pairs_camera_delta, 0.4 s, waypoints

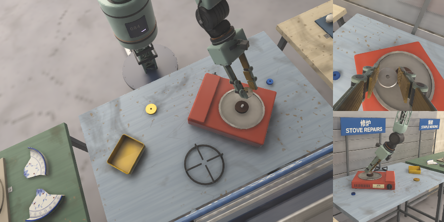R 335 -92 864, 53 72 45, -73 66 -18, 45. Camera 943, -14 -39 -91

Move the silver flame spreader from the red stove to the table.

position x=+55 y=-93 z=+81 rotation rx=-0.2 ry=-2.9 rz=-6.9 grip=-10
